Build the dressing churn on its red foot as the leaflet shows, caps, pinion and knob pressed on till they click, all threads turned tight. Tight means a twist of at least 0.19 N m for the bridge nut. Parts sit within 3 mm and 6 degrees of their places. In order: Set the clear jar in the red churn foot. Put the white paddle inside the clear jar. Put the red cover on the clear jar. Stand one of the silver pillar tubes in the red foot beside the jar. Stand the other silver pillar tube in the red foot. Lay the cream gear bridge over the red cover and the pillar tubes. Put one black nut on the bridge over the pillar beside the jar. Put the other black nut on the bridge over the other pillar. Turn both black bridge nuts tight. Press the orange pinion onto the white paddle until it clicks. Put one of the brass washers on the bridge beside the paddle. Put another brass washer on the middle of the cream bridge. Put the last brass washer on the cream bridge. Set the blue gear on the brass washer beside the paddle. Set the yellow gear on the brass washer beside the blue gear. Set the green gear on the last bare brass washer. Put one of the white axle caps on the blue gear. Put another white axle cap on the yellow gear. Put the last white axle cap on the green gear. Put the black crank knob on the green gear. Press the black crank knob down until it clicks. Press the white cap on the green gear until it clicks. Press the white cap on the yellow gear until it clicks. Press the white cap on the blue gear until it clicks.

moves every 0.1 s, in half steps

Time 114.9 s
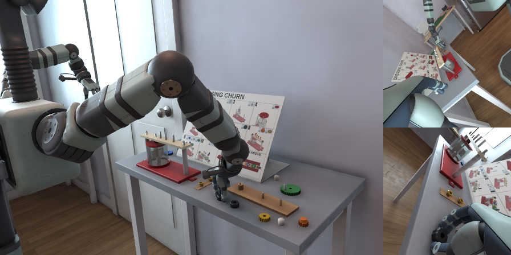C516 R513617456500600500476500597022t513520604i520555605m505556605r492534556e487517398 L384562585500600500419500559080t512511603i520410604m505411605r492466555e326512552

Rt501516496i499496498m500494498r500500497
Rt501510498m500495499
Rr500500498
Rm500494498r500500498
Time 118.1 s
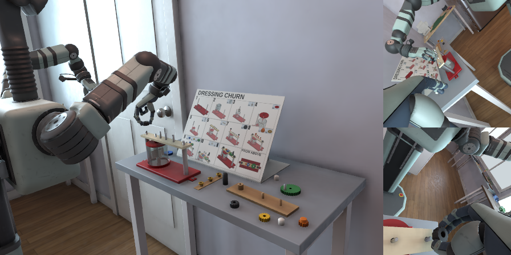C516 R448577539500600499400499494020t513523604i520555605m505555605r492536547e464518470 L384563585500600500419500559080t512511603i520410604m505411605r492466555e326512552

R495530503
R501518497500498500500
hold
hold
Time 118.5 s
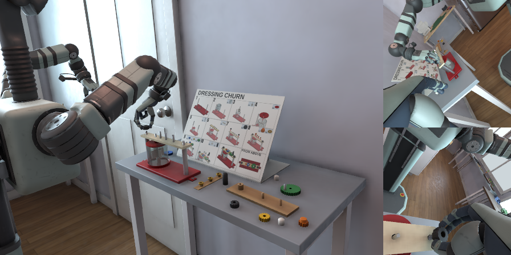C516 R448580539499600499400499492020t513523604i520555605m505555605r492536547e464521472 L384562585500600500419500559080t512511603i520410604m505411605r492466555e326512552

hold
hold
hold
R501498494
R500498493
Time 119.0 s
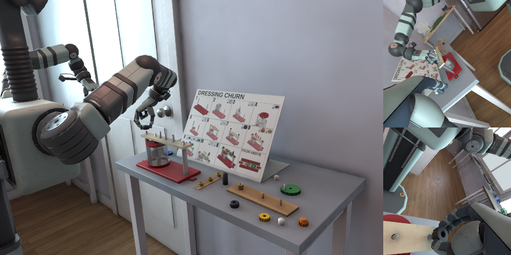C516 R448580539499600499400499492020t513523604i520555605m505555605r492536547e464521472 L384562585500600500419500559080t512511603i520410604m505411605r492466555e326512552

R501500494
hold
hold
R499498496
hold
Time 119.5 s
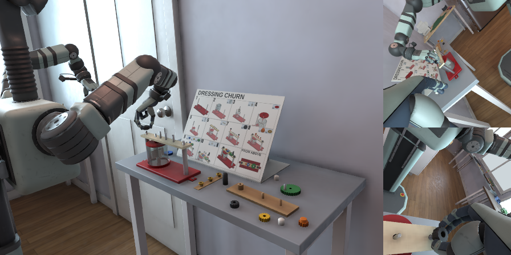C516 R448580539499600499400499492020t513523604i520555605m505555605r492536547e464520472 L384563585500600500419500559080t512511603i520410604m505411605r492466555e326512552

R497500495502500499500
R496504493
R498506494
R501506497
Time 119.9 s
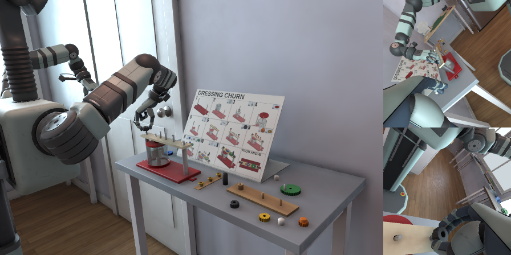C516 R448582538500600500400500492020t513523604i520555605m505555605r492536547e464520472 L384562585500600500419500559080t512511603i520410604m505411605r492466555e326512552

R501506497
R499504496
R499504496
R499506496
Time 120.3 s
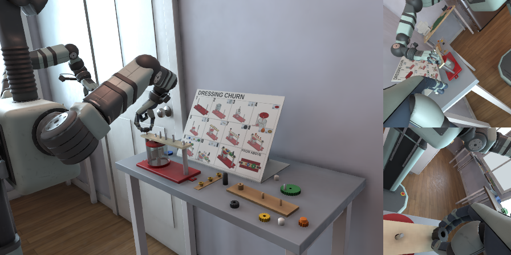C516 R448583538500600500400500492020t513523604i520555605m505555605r492536547e464520472 L384562585500600500419500559080t512511603i520410604m505411605r492466555e326512552

R498506497
R499506496
R499506496
R499506496
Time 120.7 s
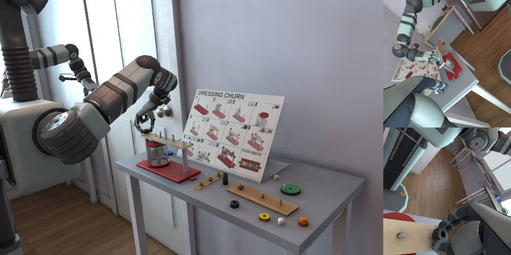C516 R448584539500600500400500492020t513523604i520555605m505555604r492536547e464521472 L384563585500600500419500559080t512511603i520410604m505411605r492466555e326512552

hold
R499502496
hold
hold
R499498496
hold
hold
R499500496
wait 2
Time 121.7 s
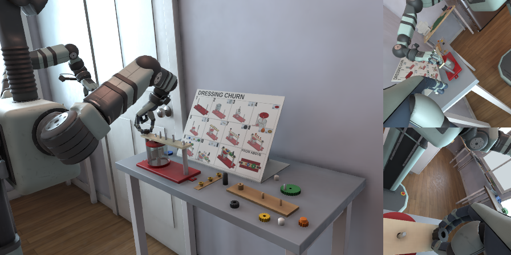C516 R448584539500600500400500492019t513523604i520555605m505555604r492536547e464521472 L384562585500600500419500559080t512511603i520410604m505411605r492466555e326512552

R499500496500512500500
R498500497500538500500
R498502497502564499500
R499502496503584501500
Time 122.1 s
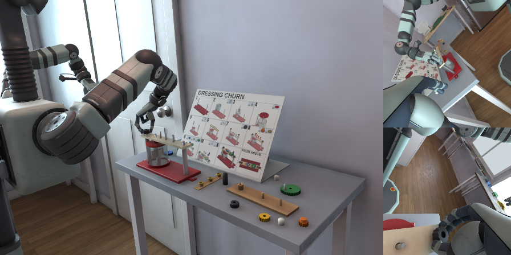C516 R448585539500600500402500519019t513523604i520555605m505555604r492536547e466515467 L384562585500600500419500559080t512511603i520410604m505411605r492466555e326512552

R499500496501596502500
R498500497500600500500
R499500498500600500500
R501500497501600502500
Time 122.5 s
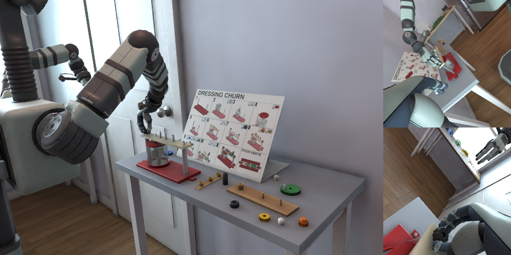C516 R448585538500600500432500573019t512523604i520555605m505555604r492536547e465503456 L384562585500600500419500559080t512511603i520410604m505411605r492466555e326512552

R501502497501600502500
R499502496500598500500
R501500497500592500500
R501502497502562499500
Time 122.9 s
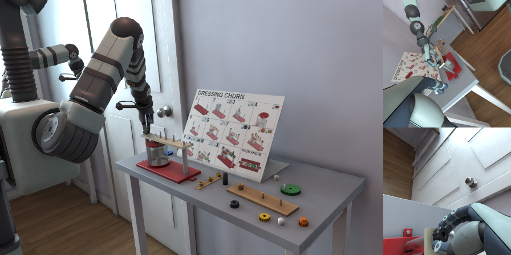C516 R448585538499600500499500600019t512523604i520555605m506556604r492536547e455495455 L384562585500600500419500559080t512511603i520410604m505411605r492466555e326512552

hold
R501500497500504500500
hold
R501500497500500500500t503512497i499494498m499494498
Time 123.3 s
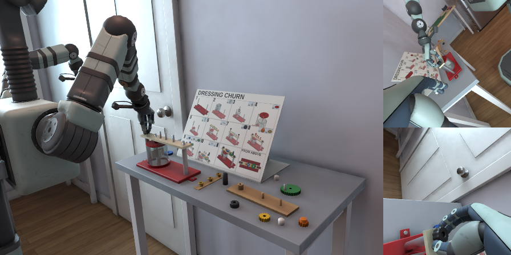C516 R448585538500600501518499598019t512523604i520555605m506555604r492536547e452494456 L384562585500600500419500559080t512511603i520410604m505411605r492466555e326512552

Rt501505499i499498499m500498499
Rt499500500i500501500m500501500
Rt499499500
R501498497m500501500
Rt500499500i500501500m500501500
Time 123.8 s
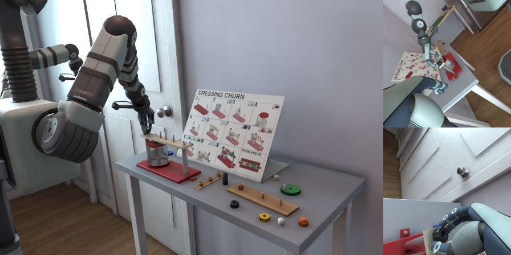C516 R448585538500600501518499598023t512521604i521557605m505557605r492536547e452494456 L384563585500600500419500559080t512511603i520410604m505411605r492466555e326512552

R501494497t500498500i500502500m500502500
R499480496t500494500i500507500m500506500r500499502
R501464494500498500500t500498500i500502500m500501500r500499504
R513458479t500496500i500503500m500503500r500499504
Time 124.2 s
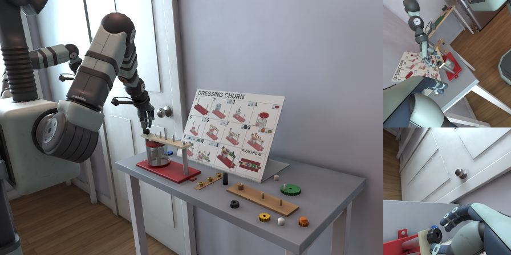C516 R448580538500600501517499598031t512518604i521561605m505561605r492535549e451493454 L384562585500600500419500559080t512511603i520410604m505411605r492466555e326512552

R528460460500496500500t500496500i499503500m500504500r500499505
R549472434498492501500r500499504
R566486411498488501500t501497500r500499504
R576496397500486500500i500501500
